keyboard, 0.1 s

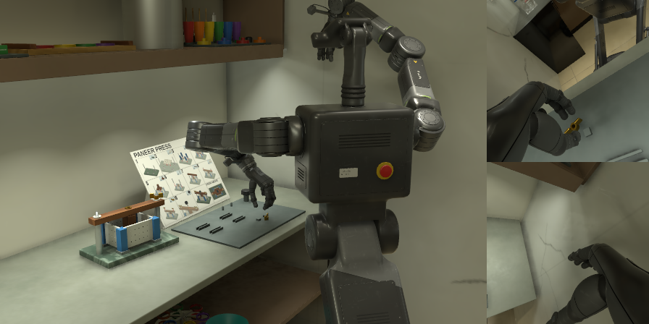R 304 107 2055, 0 100 0, -18 0 98, 96, tips 15 -12 123, 21 106 124, 4 106 125, -13 107 122, -28 104 102. L 59 626 1896, 0 100 0, -85 0 52, 26, tips 15 -26 125, 24 -67 125, 6 -67 125, -10 -40 66, -21 -39 60. Base. Camera 1515, 0 24 97, 100 1 0

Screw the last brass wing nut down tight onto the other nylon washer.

L> d5 f5 w2 e1 x1
